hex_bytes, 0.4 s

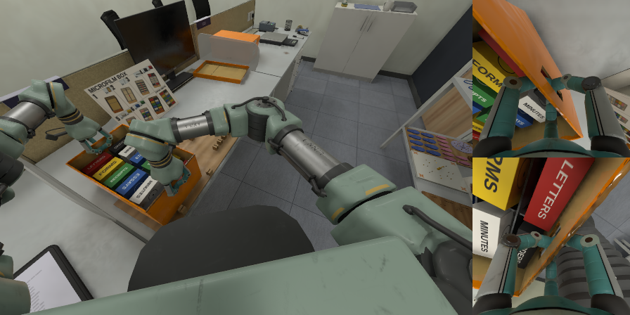R -204 497 260, 0 100 0, 89 0 -45, 0, tips 0 -6 132, 5 3 133, -6 3 133. L -547 494 428, 0 100 0, -90 0 44, 0, tips 0 6 132, 6 -3 133, -5 -3 133. Base. Head -10 52. Camera 621, 0 79 61, 100 0 0

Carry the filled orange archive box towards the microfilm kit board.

800800800800800800D8680062C8DBA1092E94760192593F800801829800800800D8F8009D88D4A086D493B5EE6CE948800800800800800
